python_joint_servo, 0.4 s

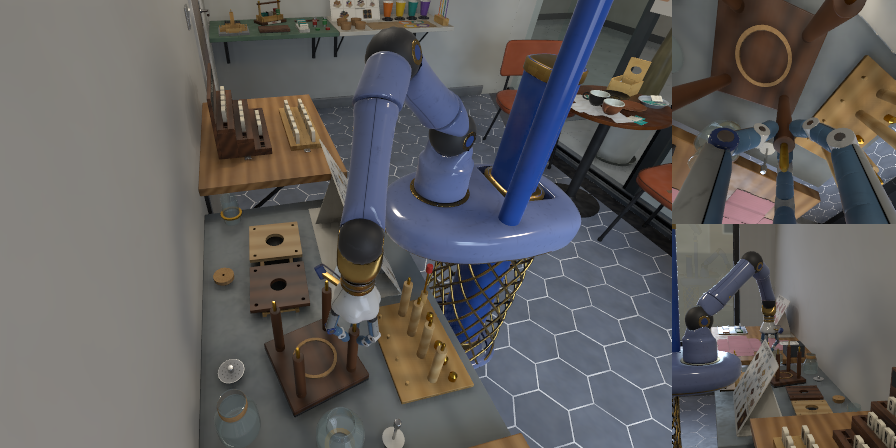R joints -26 43 30 98 -29 46 -116, 387 359 159, 0 0 -100, -99 -10 0, 16, tips 0 -15 146, 14 7 146, -14 10 146. Torso joints 588. Base. Camera 522 784 815, -17 -75 -64, -98 20 2
arm.servo_j([-0.448, 0.755, 0.528, 1.719, -0.502, 0.808, -2.030])
arm.gripper.move(0.016)
arm.move_thumb(0.000, -0.015, 0.146)
arm.move_index(0.014, 0.007, 0.146)
arm.move_middle(-0.014, 0.010, 0.146)
torso.move(0.588)
base.move(0.000, 0.000, 0.000)

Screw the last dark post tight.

arm.servo_j([-0.609, 0.708, 0.309, 1.719, -0.304, 0.762, -1.232])
arm.gripper.move(0.001)
arm.move_thumb(0.000, -0.003, 0.140)
arm.move_index(-0.002, -0.001, 0.137)
arm.move_middle(0.001, -0.001, 0.137)
